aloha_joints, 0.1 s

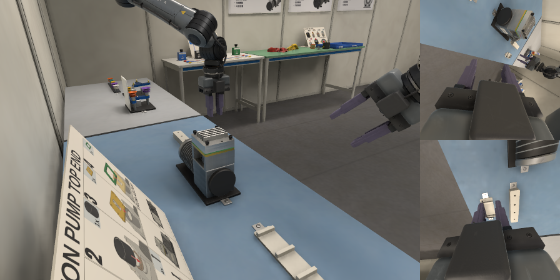R joints 71 33 -127 130 -61 -41 113, 193 -165 142, 0 0 -100, 93 -38 0, 25. L joints 56 85 -96 116 -35 22 116, 300 283 228, 0 -71 -71, 0 -71 71, 58. Torso joints 655. Base. Camera 854 408 434, -67 -61 -42, -66 75 -3
[0.980, 1.484, -1.674, 2.023, -0.616, 0.388, 2.017, 0.61, 1.244, 0.577, -2.209, 2.263, -1.057, -0.714, 1.973, 0.27, 0.655, 0.000, 0.000, 0.000]

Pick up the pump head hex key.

[0.980, 1.484, -1.674, 2.024, -0.616, 0.388, 2.017, 0.61, 1.091, 0.729, -2.195, 2.250, -0.957, -0.847, 1.750, 0.26, 0.655, 0.000, 0.000, 0.000]
